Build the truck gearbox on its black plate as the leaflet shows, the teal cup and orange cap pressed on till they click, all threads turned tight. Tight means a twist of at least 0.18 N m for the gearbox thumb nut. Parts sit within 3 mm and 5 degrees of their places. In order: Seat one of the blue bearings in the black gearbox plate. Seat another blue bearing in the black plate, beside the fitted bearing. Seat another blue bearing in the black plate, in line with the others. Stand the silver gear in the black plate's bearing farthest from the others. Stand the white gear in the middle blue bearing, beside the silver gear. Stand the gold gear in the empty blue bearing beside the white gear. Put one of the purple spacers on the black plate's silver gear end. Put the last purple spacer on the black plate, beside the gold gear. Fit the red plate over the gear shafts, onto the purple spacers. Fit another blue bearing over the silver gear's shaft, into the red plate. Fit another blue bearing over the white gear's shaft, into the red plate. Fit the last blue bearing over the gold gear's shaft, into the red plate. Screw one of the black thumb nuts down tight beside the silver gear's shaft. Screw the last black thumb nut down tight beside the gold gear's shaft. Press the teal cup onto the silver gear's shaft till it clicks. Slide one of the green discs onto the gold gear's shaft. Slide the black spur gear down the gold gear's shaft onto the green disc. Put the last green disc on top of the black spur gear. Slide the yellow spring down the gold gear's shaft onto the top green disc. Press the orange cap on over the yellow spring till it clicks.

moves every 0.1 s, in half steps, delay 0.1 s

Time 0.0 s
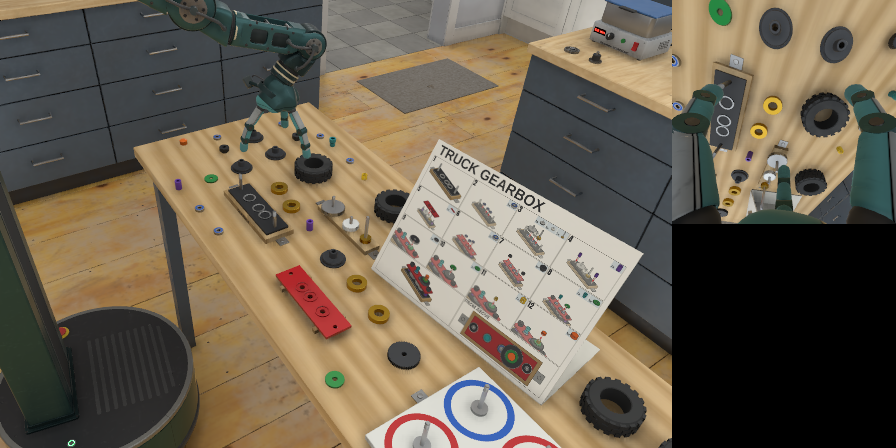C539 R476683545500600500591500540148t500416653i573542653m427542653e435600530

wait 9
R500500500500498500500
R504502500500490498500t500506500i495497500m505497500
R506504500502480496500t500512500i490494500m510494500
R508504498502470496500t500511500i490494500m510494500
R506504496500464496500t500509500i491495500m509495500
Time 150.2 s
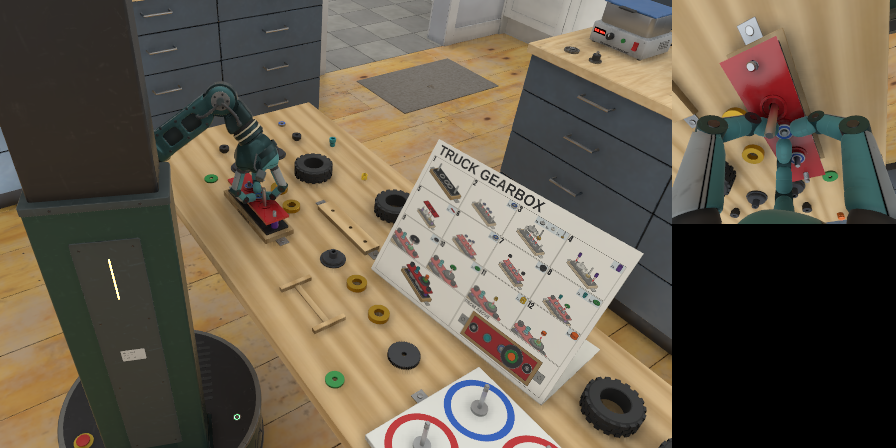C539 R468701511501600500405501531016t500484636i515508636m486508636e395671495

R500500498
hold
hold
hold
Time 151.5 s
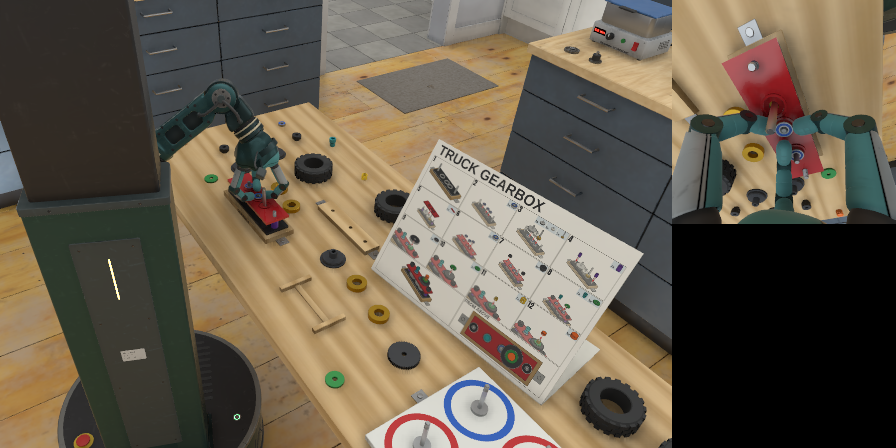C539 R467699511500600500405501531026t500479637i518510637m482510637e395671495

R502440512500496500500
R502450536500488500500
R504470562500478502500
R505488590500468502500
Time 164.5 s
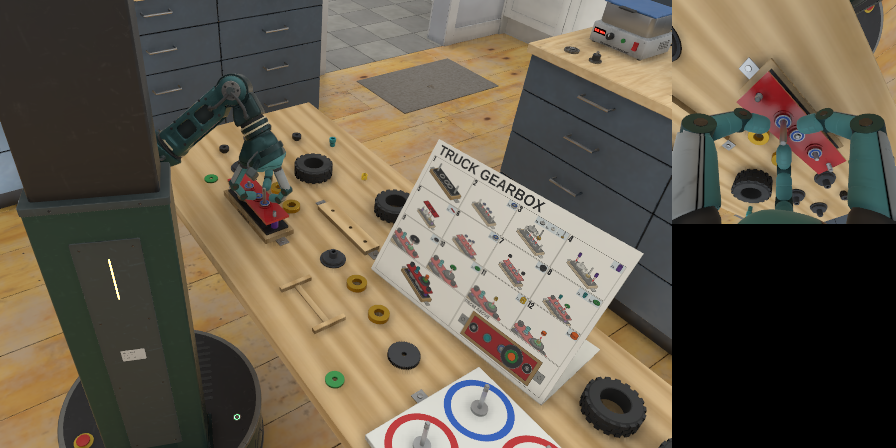C539 R471692504500600500420500560035t500474636i522513636m478513637e405671498

R497432507500488500500
R496438511500478500500
R494450515500470502500
R491470522500464502500
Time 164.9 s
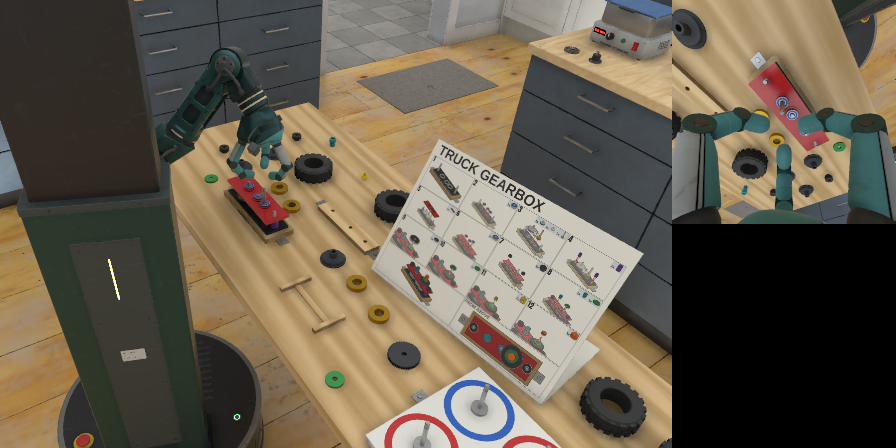C539 R471680506501600500414501551036t500474636i523513637m477513637e411670500

R488488526500462500500
R479500542500464500500
R472506561500466500500
R463512581500472500500
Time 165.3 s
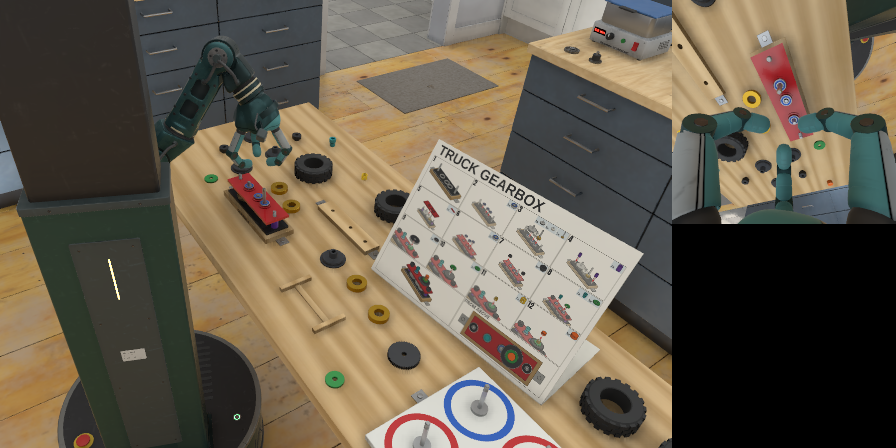C539 R467678515501600500403501524036t500474636i523513637m477513637e410670502

R457516594502480500500
R454520601502486502500
R452522601502490502500
R454528601500494502500
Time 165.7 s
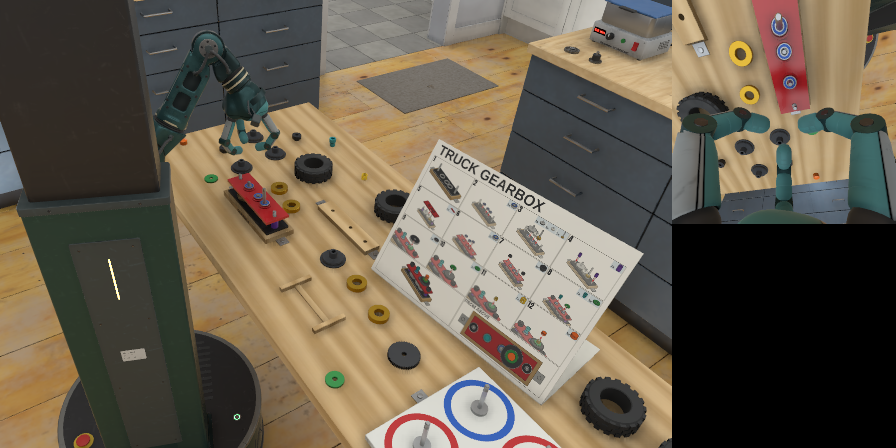C539 R459681532500600500401500513036t500474636i523513637m477513637e406671503

R455532599
R456538599502502500500
R455540597502506500500
R457544594
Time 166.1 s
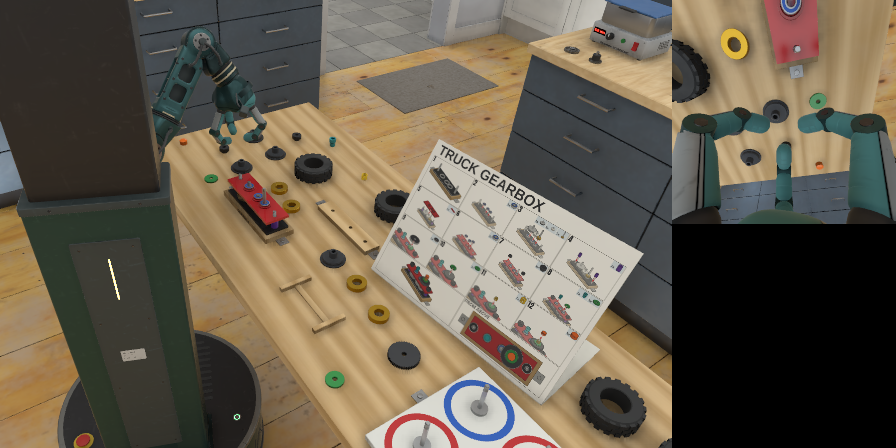C539 R448689555501600500401501513036t500474636i523513637m477513637e405670510

R458544592
R459544586
R466540577502496500500
R475530555502494500500
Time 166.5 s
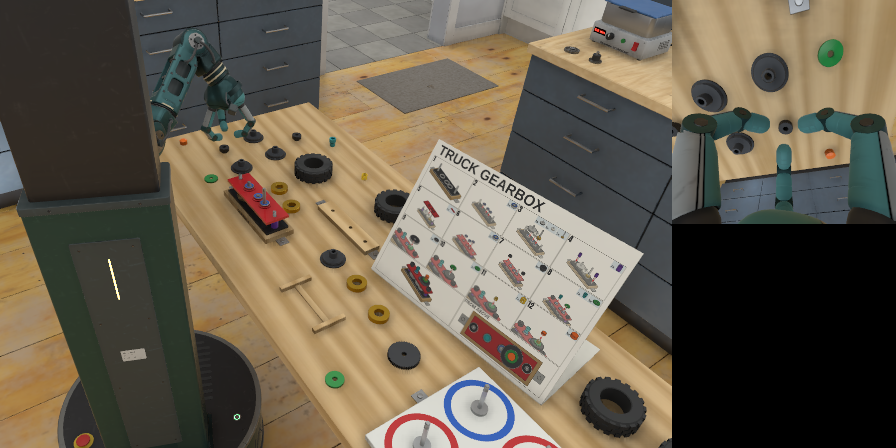C539 R441697571501600499401501514036t500474636i523513637m477513637e404669516

R484518535
R492508515502498502500
hold
hold
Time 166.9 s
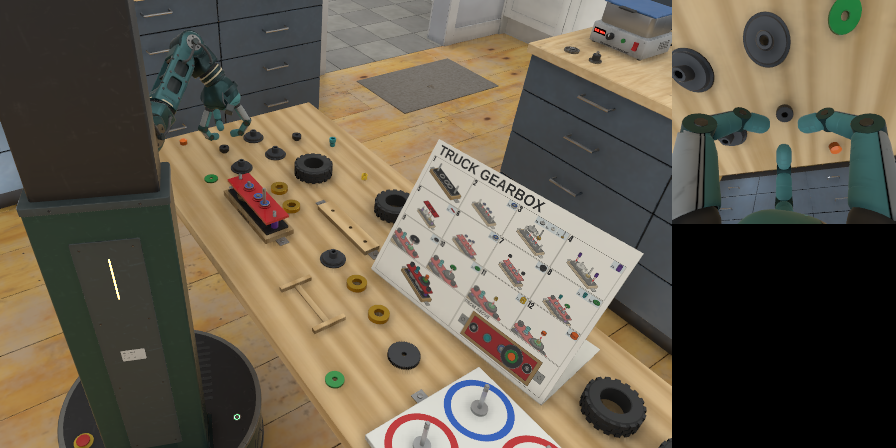C539 R438701578500600500401500511036t500474636i523513637m477513637e404668520

hold
R500512498
R500528498
R498544498
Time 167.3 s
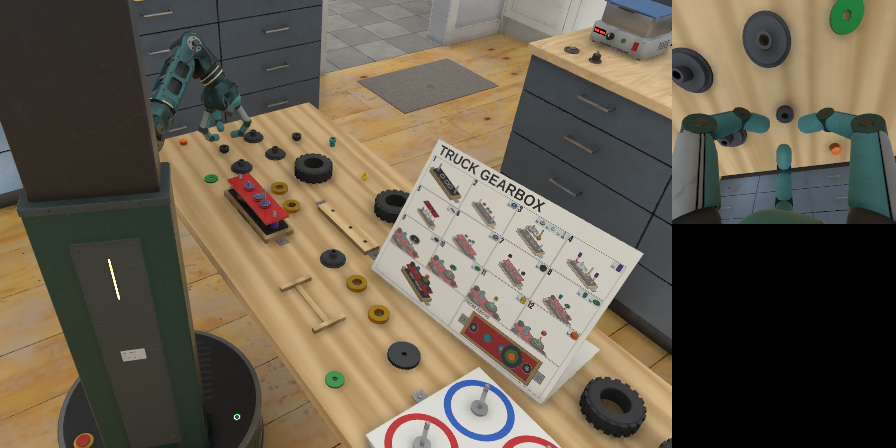C539 R438702578500600501401500511036t500474636i523513637m477513637e404668520

R498550498
R500540498
R500524500
R500510500500500500500
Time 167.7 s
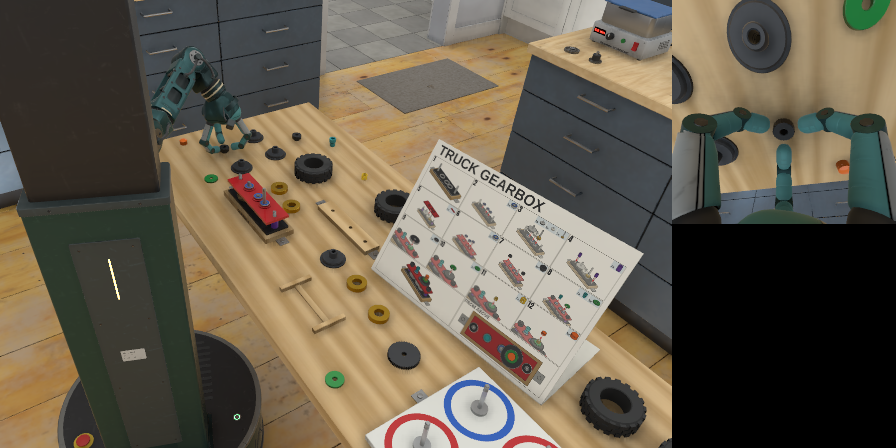C539 R438711577500600501401500511036t500474636i523513637m477513637e403669517

hold
hold
Rt500504500i497499500m503498500
Rt500506500i496497500m505497500
hold
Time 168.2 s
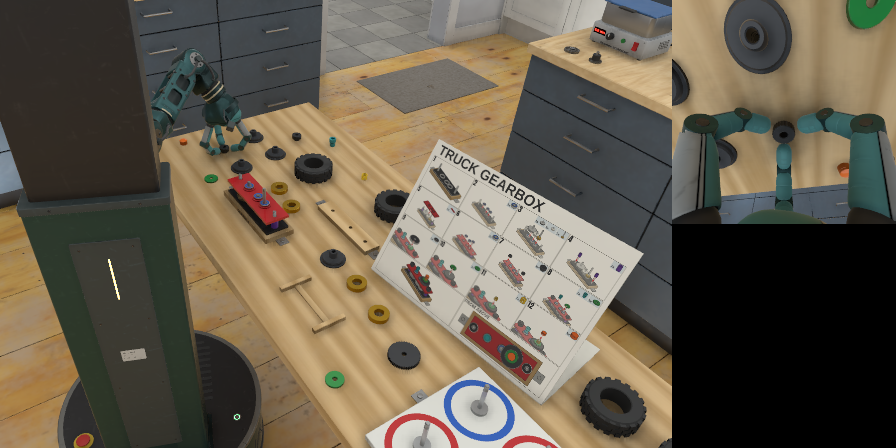C539 R438712577500600500401500511030t500477636i521512637m480512637e403669517

Rt500504500i495497500m505497500
Rt500503500i495497500m505497500
Rt500503500m505497500
Rt500501498i496498497m504498497
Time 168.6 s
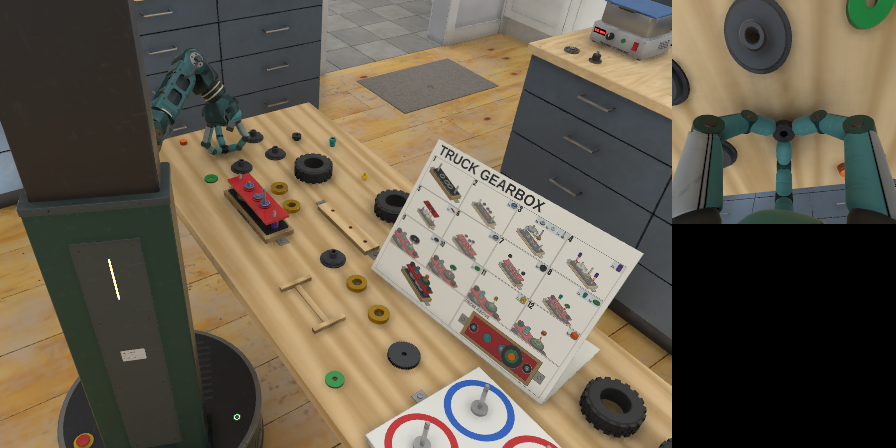C539 R438712577500600500401500511022t500481637i517510637m484509638e403669517

Rt500507494i489494491m511493490
Rt500512491i482490485m518490484
Rt500514491i481489484m519489484
R500498500
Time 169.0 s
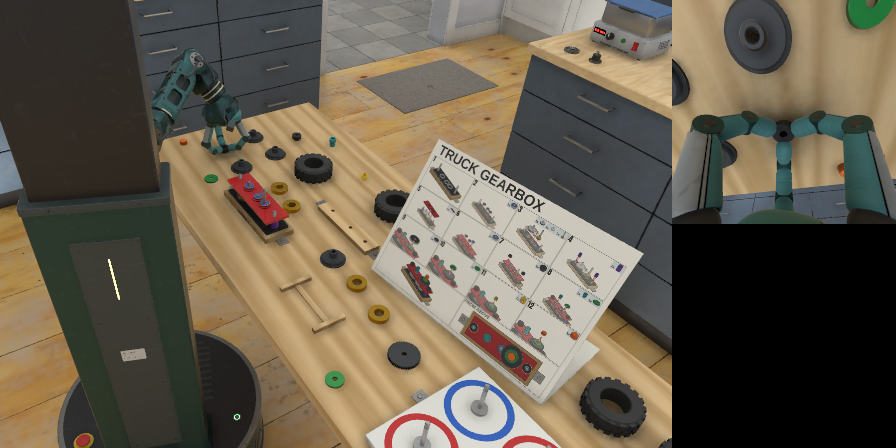C539 R438712577500600500401500511020t500481635i516509636m485509636e403669517

R502486498
R501472496500498500500
R506462485500494500500
R513458467500488500500
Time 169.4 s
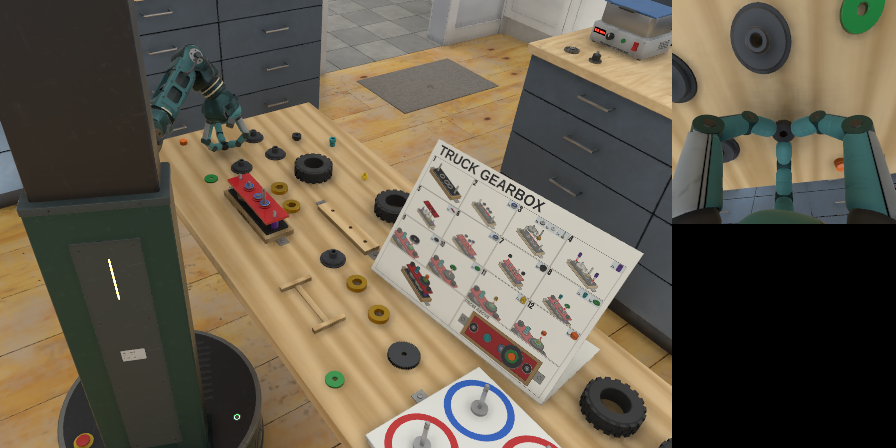C539 R438708577500600500401500510020t500481635i516509636m485509636e403669517

R521456442500480500500
R527456420500472500500
R535456405500470500500
R538458396498470500500
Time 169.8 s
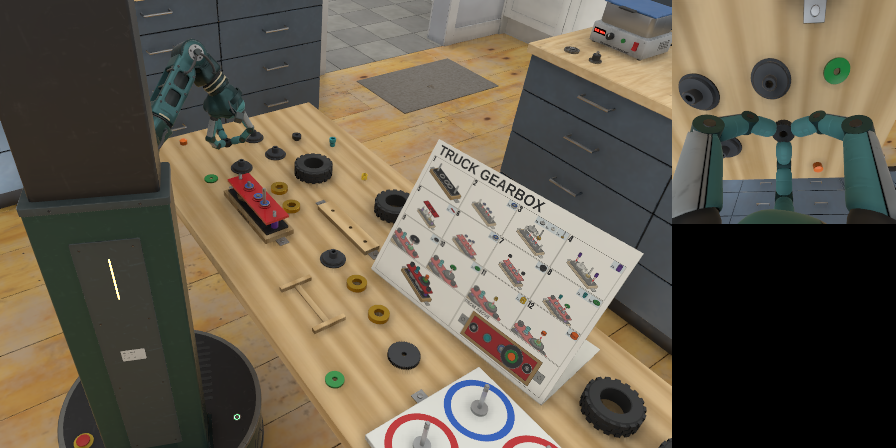C539 R443698561500600501400500492020t500481635i516509636m485509636e402671506

R539464394498470498500
R537472393500472498500
R536480397500476500500
R533484407498480500500
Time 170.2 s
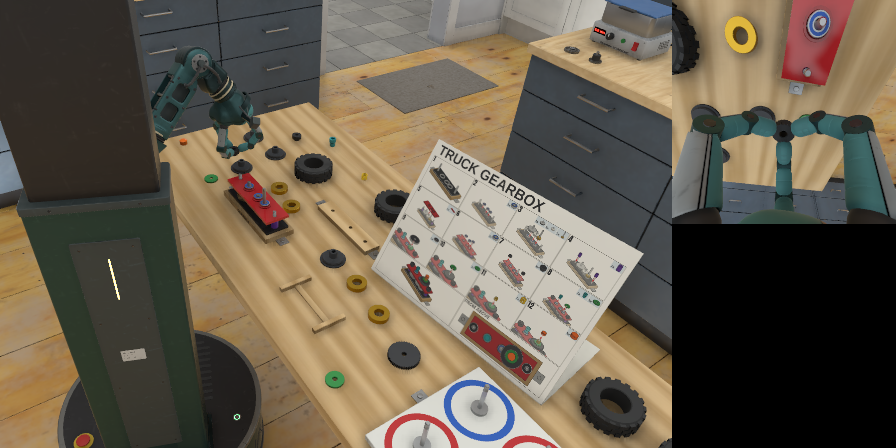C539 R450692542500600501403500475020t500481635i516509636m485509636e398671497

R526490435498486498500
R516496461498492498500
R507500481
R503500491
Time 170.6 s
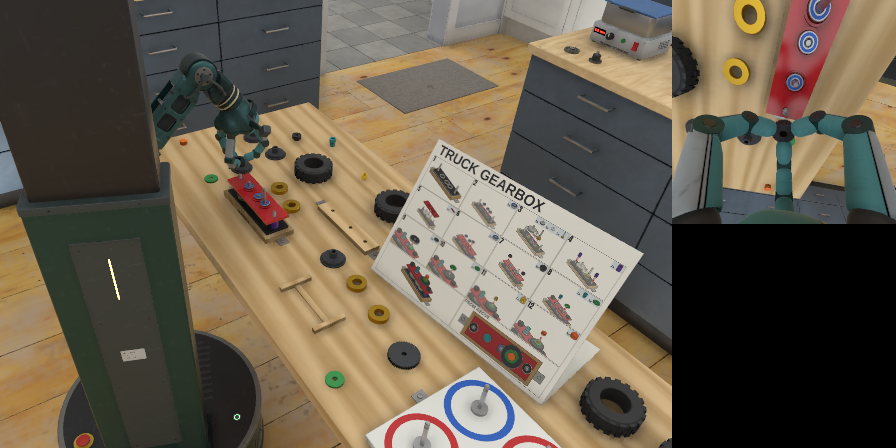C539 R455690530500600500406500466020t500481635i516509636m485509636e394671494

R500500498500500500500
hold
R500500500
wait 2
R500506500
R500514500
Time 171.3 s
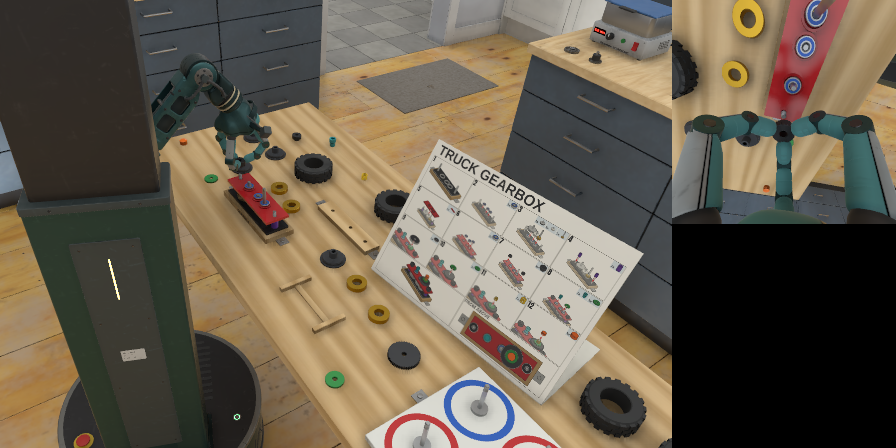C539 R455690529500600500406500466020t500481635i516509636m485509636e394671493

R500520500
R498520500
R500516500
R500514500
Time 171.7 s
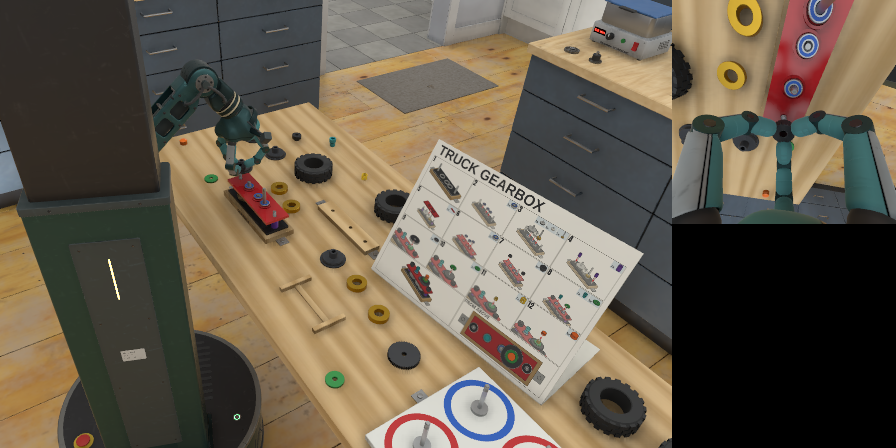C539 R455694529500600500406500466020t500481635i516509636m485509636e392671492

R500512500
R500510500
R500506500
R500506500
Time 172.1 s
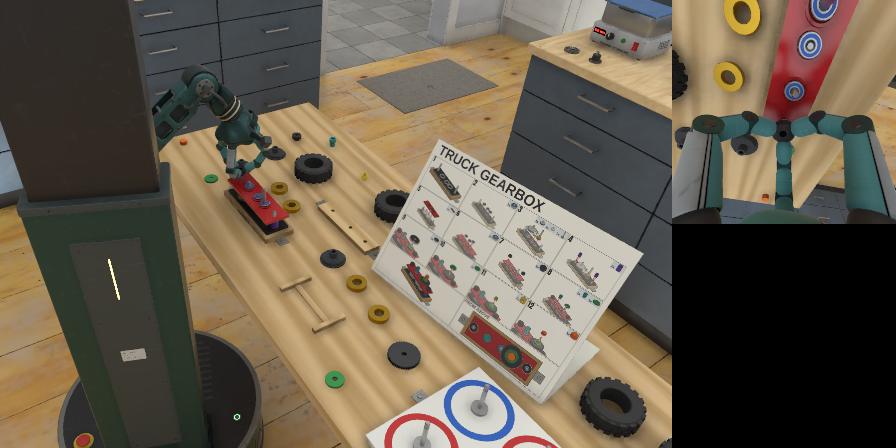C539 R455697529500600500406500466020t500481635i516509636m485509636e390671491

R500508500
R500508500
R500506500
hold
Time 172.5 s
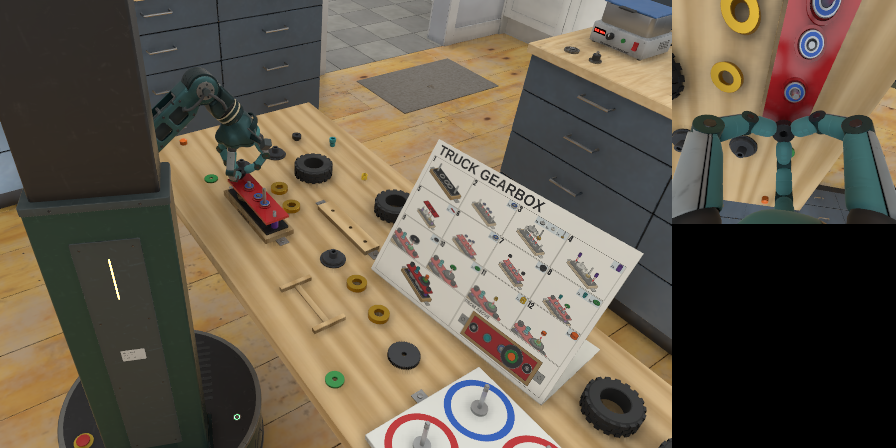C539 R455698529500600500406500466019t500482636i516509636m485509636e389671491

hold
R500502500
R500504500500508500500i482488485m519488484
R500504498500546500500
R500504498500588502500
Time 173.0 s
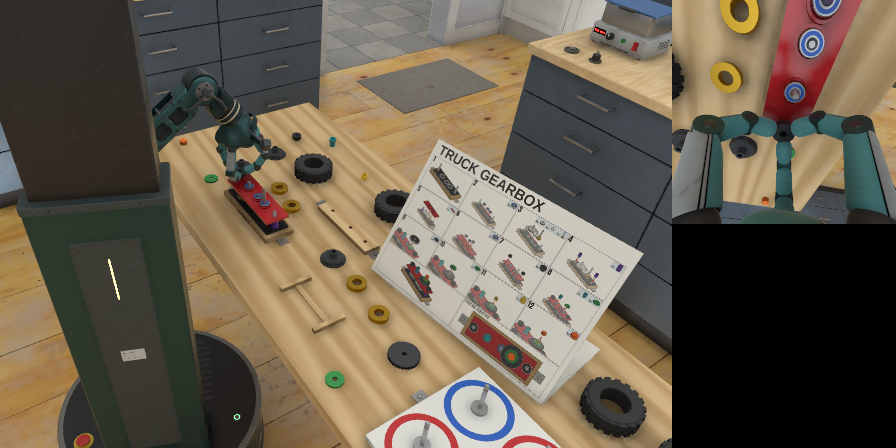C539 R455698529501600500404501471020t500482635i516509636m485509636e390671491

R500504498500612502500
R500504498500610500500
R500504498498574500500i482488485m519488484
R500504498498532500500i482488485m519488483
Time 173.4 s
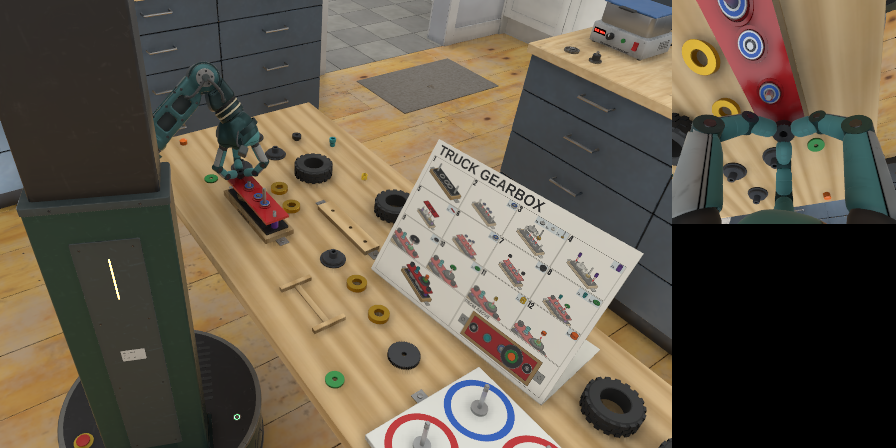C539 R455698529501600501409500541020t500482635i516509636m485509636e397671496

Ri482488485m519488483
Ri482488485m519488484
Rt500510493i486491489m515490488
R502508498t500503498i495496497m506496497
R502514498500492500500t500499500i500500501m500500501
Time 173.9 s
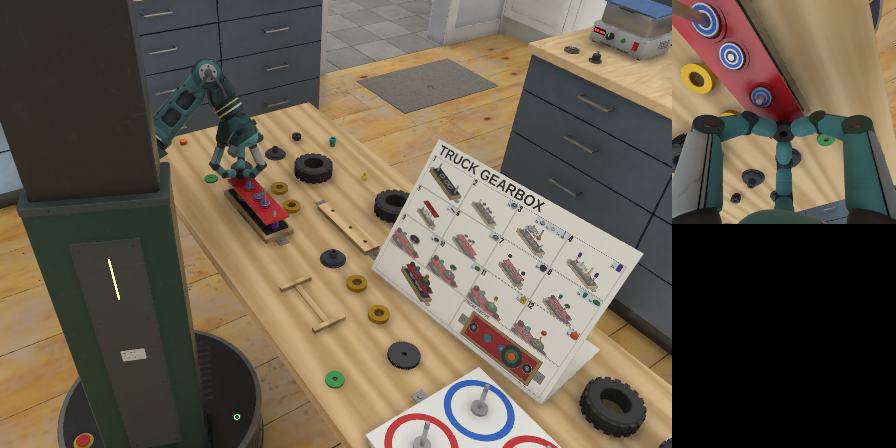C539 R455698529501600500411500546020t500482635i516509636m485509636e398671496

R502514498500454502500t500498500i501501500m499501500
R498510498498420502500t500497501i502501500m498501500
R486504500500434500500
R473500498
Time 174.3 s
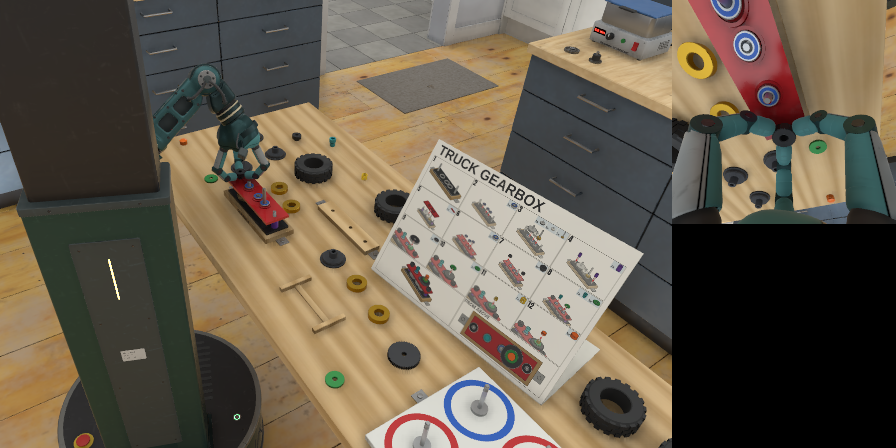C539 R455700529500600499401500513024t500479636i517510636m483510636e392671491

R483500485
R504504473t500504498
R525502480t500506497
R538500500
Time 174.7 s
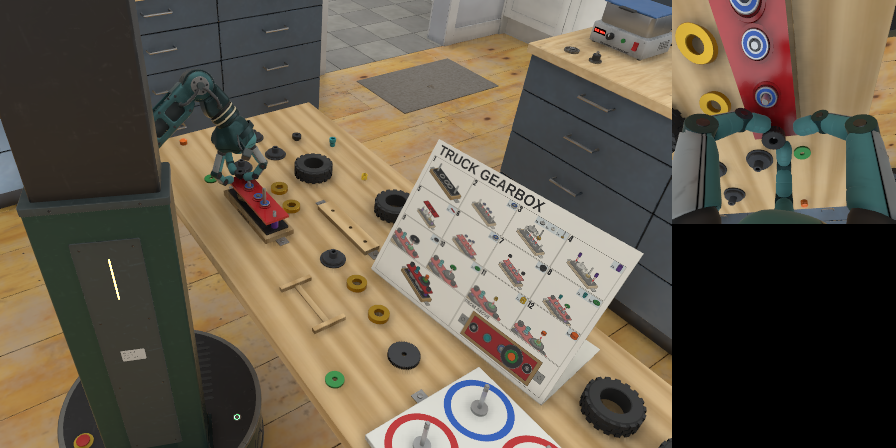C539 R453700527500600500400500507027t500476637i518510636m482511636e390671490

R536500522
R522502535m508496497
R493502534500500500500m507496497
R468500526m503499499
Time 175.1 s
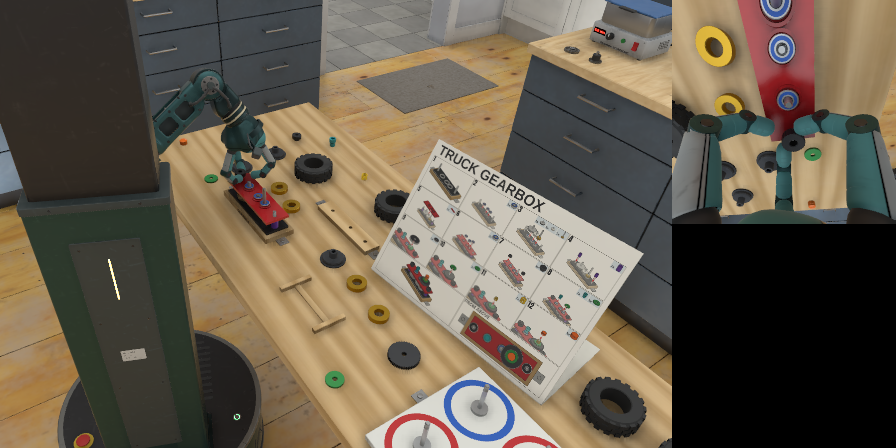C539 R458700530500600500400500507028t500479635i520512636m481511637e394671494

R457500507i494496498m499500500
R465500486i493496498
R490502465t500501500
R509504454t500505498i499500500
